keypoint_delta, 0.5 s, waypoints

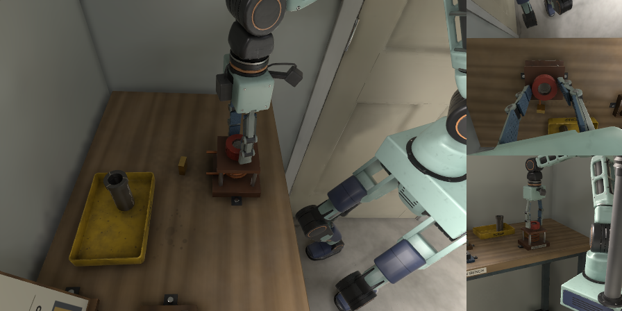R 42 442 418, 0 100 0, 29 0 -96, 66. Camera 561, 5 76 65, 100 -6 0

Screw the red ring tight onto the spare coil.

R500500500505500484495500516
